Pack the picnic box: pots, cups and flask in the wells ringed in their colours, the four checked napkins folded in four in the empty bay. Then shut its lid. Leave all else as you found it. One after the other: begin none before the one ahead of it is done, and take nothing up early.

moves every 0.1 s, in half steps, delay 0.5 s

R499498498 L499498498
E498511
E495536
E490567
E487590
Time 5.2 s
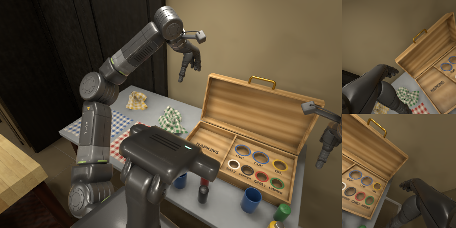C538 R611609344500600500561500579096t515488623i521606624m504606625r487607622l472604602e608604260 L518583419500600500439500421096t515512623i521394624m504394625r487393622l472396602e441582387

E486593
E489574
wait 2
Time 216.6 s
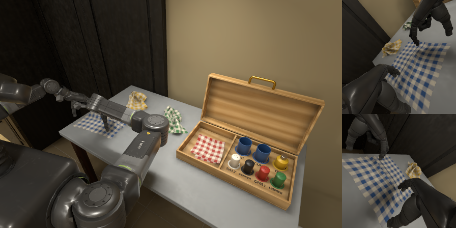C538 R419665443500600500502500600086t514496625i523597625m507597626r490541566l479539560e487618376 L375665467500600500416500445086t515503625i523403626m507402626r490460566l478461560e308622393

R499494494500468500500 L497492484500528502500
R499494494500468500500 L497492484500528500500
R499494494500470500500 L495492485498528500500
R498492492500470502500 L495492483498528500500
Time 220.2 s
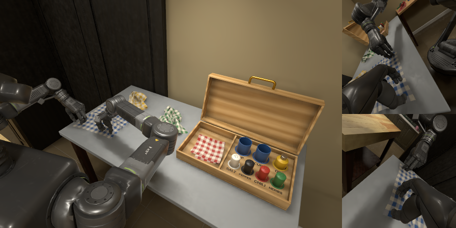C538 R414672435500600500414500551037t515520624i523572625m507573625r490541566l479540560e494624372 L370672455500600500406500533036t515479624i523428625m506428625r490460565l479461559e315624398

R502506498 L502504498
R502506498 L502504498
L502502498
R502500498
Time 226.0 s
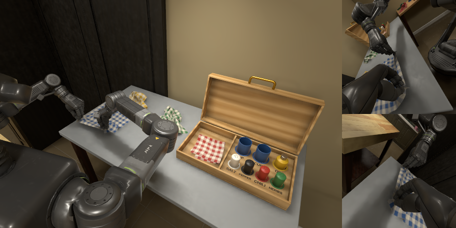C538 R415666437500600500414500551000t516545625i524555625m507548626r490543556l478542551e494621373 L371666456500600500406500533000t517459624i523444624m506450627r490457556l478458551e316623399

R512434510 L514436511
R514432510500502500500 L514434510
R515434505 L516436509
R517434503500502500500 L518434507500502502500
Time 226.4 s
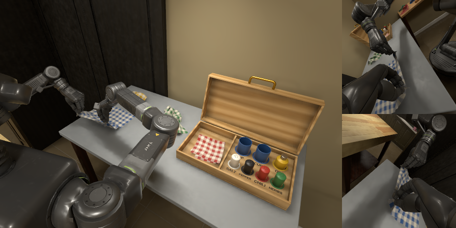C538 R417655439500600500415500552000t516545625i524555625m507548626r490543556l478542551e494616373 L373655459500600500406500533000t517459624i523444624m506450627r490457556l478458551e319618401

R516434501 L517434503
R518432497500502500500 L518432499500502500500
R519434492 L518434497500502500500
R519434490500502500500 L521436494
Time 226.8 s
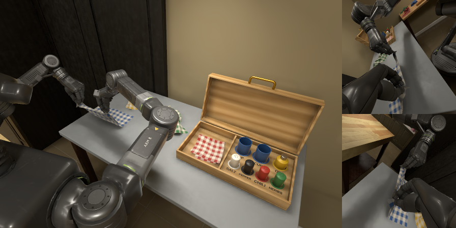C538 R420642442500600500415500553000t516545625i524555625m507548626r490543556l478542551e494608374 L376642462501600500406500534000t517459624i523444624m506450627r490457556l478458551e324612405

R520436486500502500500e509462492 L522438490500502500500e524462508
R523438479500502500500 L524438485e519462504
R525442473500504500500 L526440479500502500500
R530448466 L531446472500504502500
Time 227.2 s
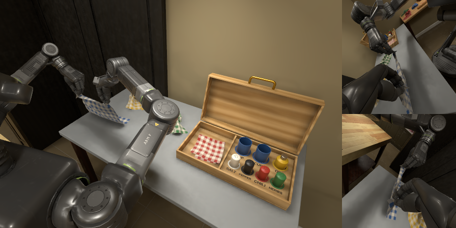C538 R423628442500600500416500554000t516545625i524555625m507548626r490543556l478542551e494602375 L379629463500600500406500535000t517459624i523444624m506450627r490457556l478458551e330605407

R533458459500502500500 L534454465
R536468454500502500500 L539464458500504500500
R537478448500504500500 L540474454
R538488444 L541484447500502500500
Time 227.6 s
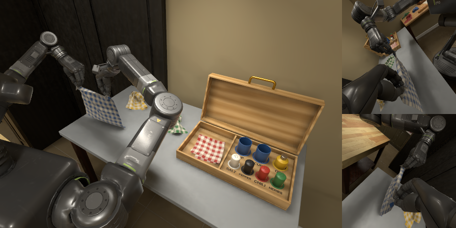C538 R427615439500600500416500555000t517545625i524555625m507548626r490543556l478542551e496594373 L384616461500600500407500536000t517459624i523444624m506450627r490457556l478458551e334598409

R538494442500502500500 L540492445500502500500
R540498441498502500500 L540498445500504498500
R538500444498502500500e546500463 L538500446e492506500
R538500444498502500500 L540500445500502500500
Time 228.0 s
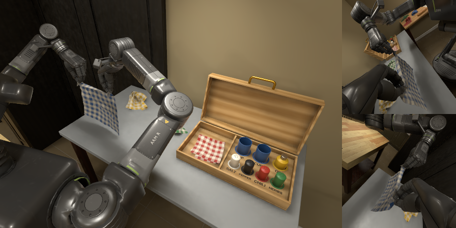C538 R434608431500600500418500557000t517545625i524555625m507548626r490543556l478542551e504591369 L391608454500600500408500539000t517459624i523444624m506450627r490457556l478458551e336595409

R538498442500502498500 L540498445500502500500
R538500442500504498500 L540500445
R536500442 L540498445500504498500
R536500442498502500500 L540500445
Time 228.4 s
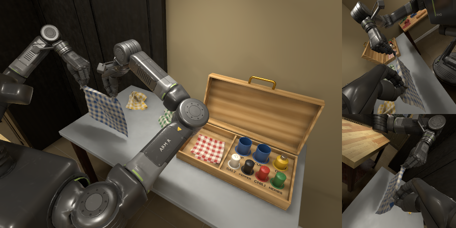C538 R442607419500600500419500559000t517545625i524555625m507548626r490543556l478542551e514592362 L399607443500600500409500541000t517459624i523444624m506450627r490457556l478458551e334597408

R536498444498502500500 L538500446498504500500
R538498444 L538500446
R536500444500502500500 L538498446500502500500
R534500445500502500500 L537498448
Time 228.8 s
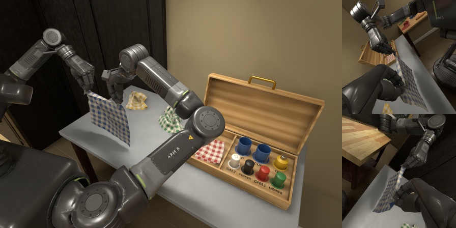C538 R450607408501600500420500561000t517545625i524555625m507548626r490543556l478542551e524592353 L408607432500600501409499542000t517459624i523444624m506450627r490457556l478458551e333598408

R531500447500502500500 L534500453500502500500e515494503
R525500459 L525500463
R515498473498502500500 L517498474500502498500
R506498487 L508498486
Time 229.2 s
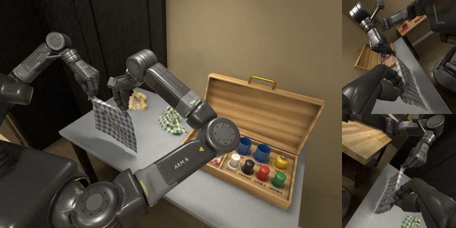C538 R458607396500600500421500562000t517545625i524555625m507548626r490543556l478542551e532594343 L416607421500600500410500544000t517459624i523444624m506450627r490457556l478458551e336599409

hold
hold
hold
L498498498
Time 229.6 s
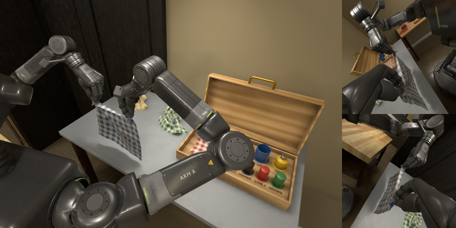C538 R464608387500600501422500563000t517545625i524555625m507548626r490543556l478542551e538596333 L423607412499600500411499545000t517459624i523444624m506450627r490457556l478458551e339598410

L496498499
R496496499
hold
R498498498
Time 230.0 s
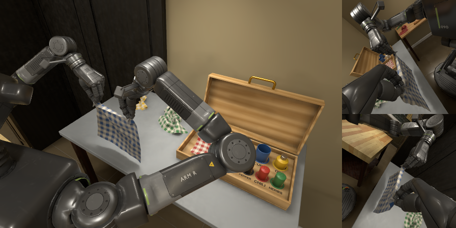C538 R464608386500600500423500563000t517545625i524555625m507548626r490543556l478542551e539596331 L423607412500600500411500545000t517459624i523444624m506450627r490457556l478458551e339599410

hold
hold
R500498498502500500500
hold
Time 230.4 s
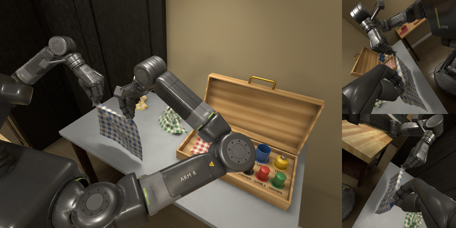C538 R464607386500600500422500563000t517545625i524555625m507548626r490543556l478542551e538596332 L423607412500600500411500545000t517459624i523444624m506450627r490457556l478458551e339599410

R498498498
hold
hold
hold
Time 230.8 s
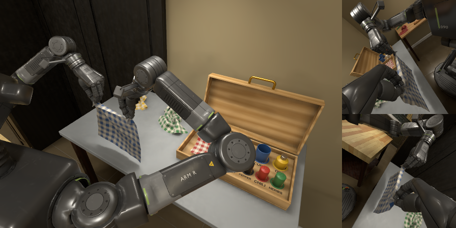C538 R464608386500600500422500563000t517545625i524555625m507548626r490543556l478542551e538596332 L423607412500600500411500545000t517459624i523444624m506450627r490457556l478458551e339599410

hold
hold
hold
hold
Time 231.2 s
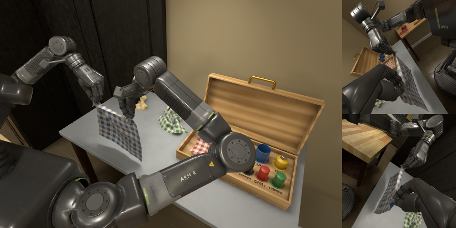C538 R464608386500600500423500563000t517545625i524555625m507548626r490543556l478542551e538596332 L423607412500600500411500545000t517459624i523444624m506450627r490457556l478458551e339599410

hold
hold
R500508500 L498508500
R500518502 L500520502
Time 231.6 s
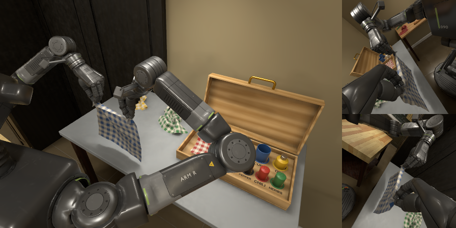C538 R464608386500600500422500563000t517545625i524555625m507548626r490543556l478542551e538596332 L423607412500600500411500545000t517459624i523444624m506450627r490457556l478458551e339599410

R505530507 L503532507
R509538515 L509538515
R514542522e503516493 L514540522
R517538527 L517536527
R520530529 L518530531
